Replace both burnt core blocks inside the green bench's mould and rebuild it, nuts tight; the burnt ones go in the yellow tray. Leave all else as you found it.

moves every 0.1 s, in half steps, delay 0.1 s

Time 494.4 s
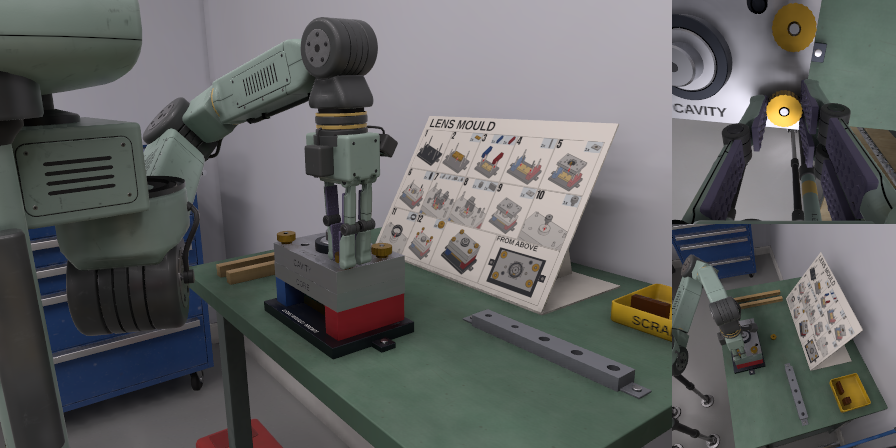C515 R498554421500600500544500410026e434521477

R500500500498620500500e500500500
R500500500498622500500e498502500
R500500500498620500500e500504500
R500500500498622500500e504506502
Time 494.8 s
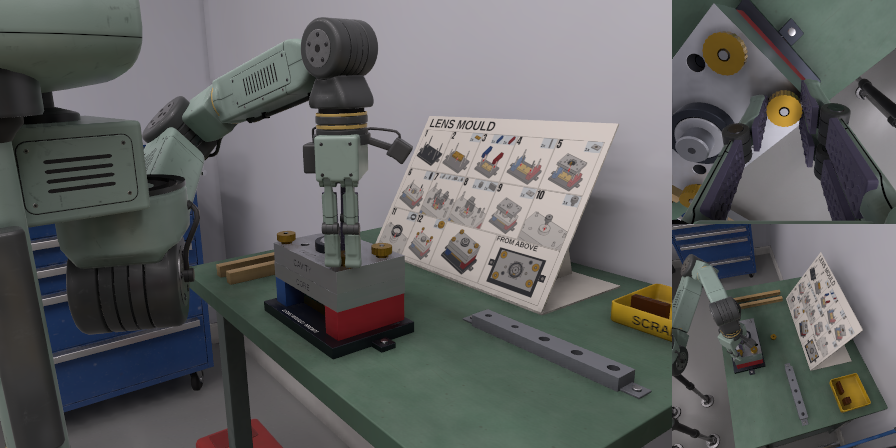C515 R498554421500600500460500409026e434520477

R500500500498620500500e504504502
R500500500498622500500e502502500
R500500500498622502500e500500500
R500500500500622502500e502500500
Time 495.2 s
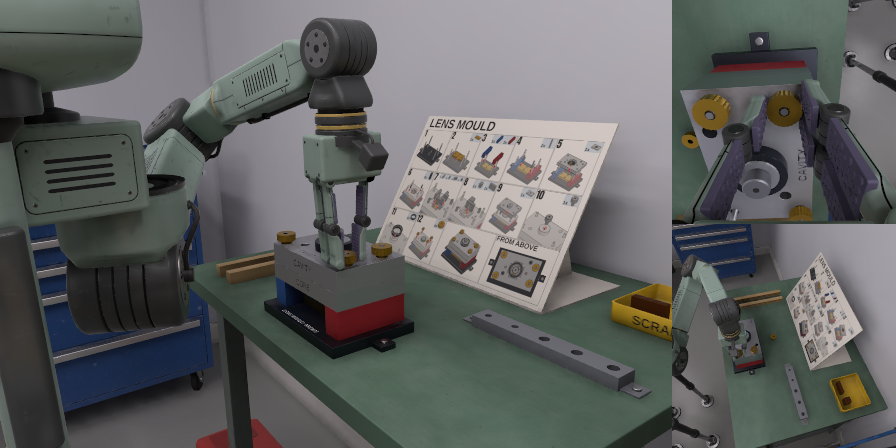C515 R498554421501600500404501471026e434521478

R500500500500622502500e500498500
R500500500500622502500e502498500
R500500500500620502500e500496500
R500500500500616502500e500498500
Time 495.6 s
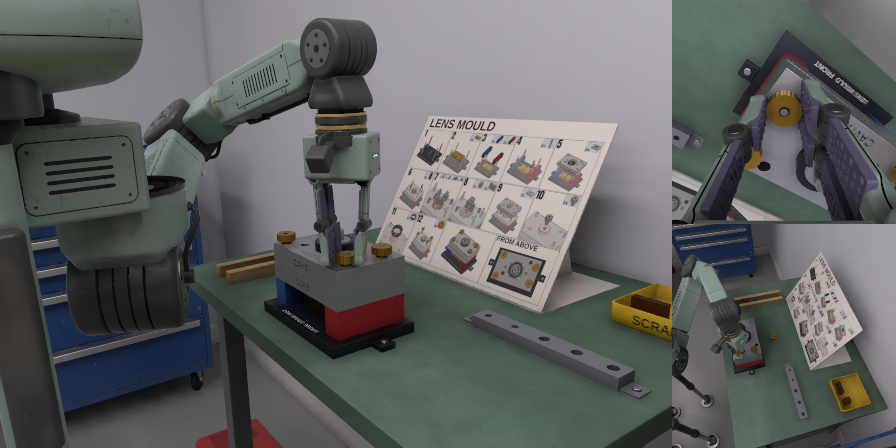C515 R498554421500600500417500556026e434521478

R500500500500594502500e504502502
R500500500500572500500e502498498
R500500500500558500500e500496498
R500500500500556500500e498496498
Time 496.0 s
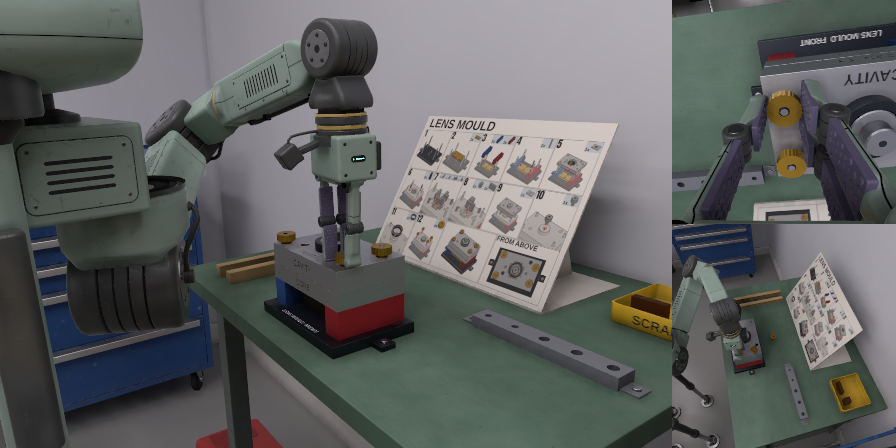C515 R498554421500600500466500594026e434521478

R500500500500556500500e500500500
R500500500500556500500e496494498
R500500500500556500500e506508504
R500500500500556500500
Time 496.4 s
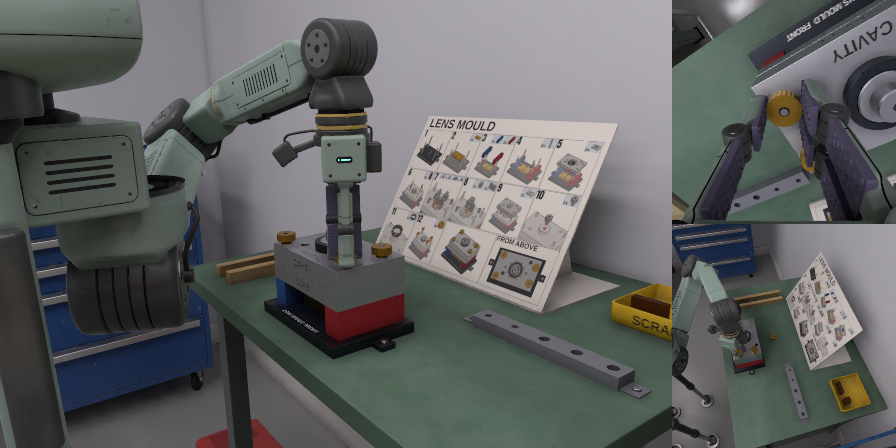C515 R498554421500600500505500600026e434521478

R500500500500558500500e531536514
R500500500500552500500
R500500500500534500500
hold
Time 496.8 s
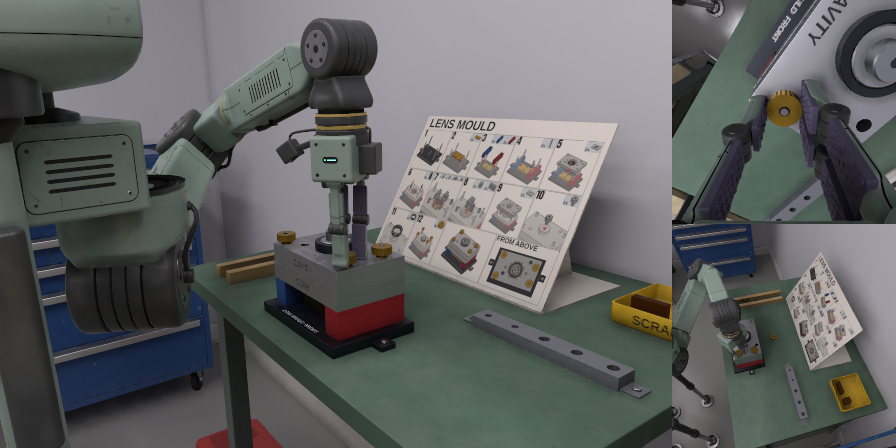C515 R498554421500600500542500591026e439528480

R500500502500504500500
hold
hold
R502500502500502500514
hold
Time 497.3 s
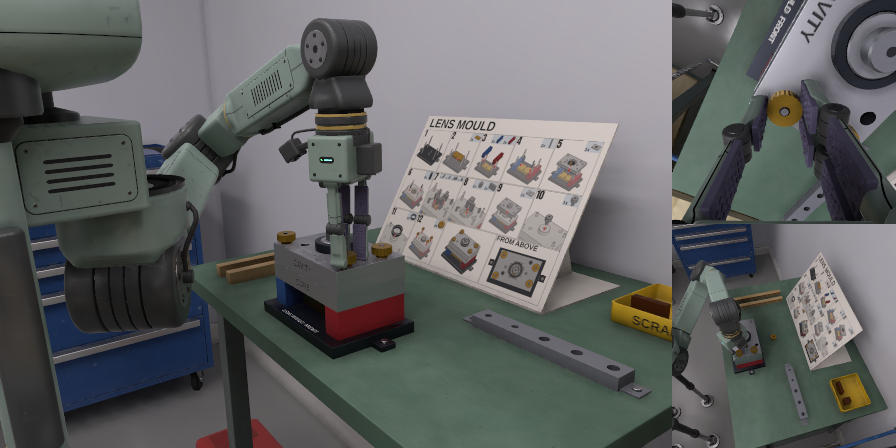C515 R498554421500600500544500590026e440528480

hold
hold
hold
hold
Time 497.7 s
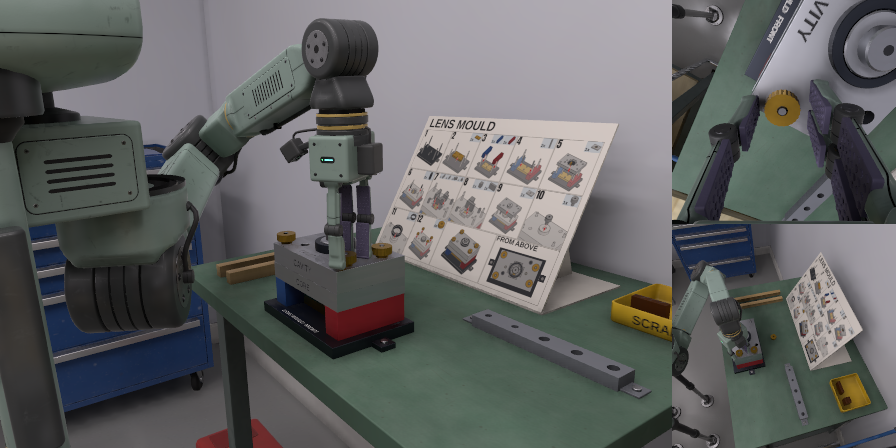C515 R499554421500600500545500589040e440528480

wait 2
R498478498500492500504
R500456504500480500500
R512452529500448500500e466448480
R526468556500414500500e446442476
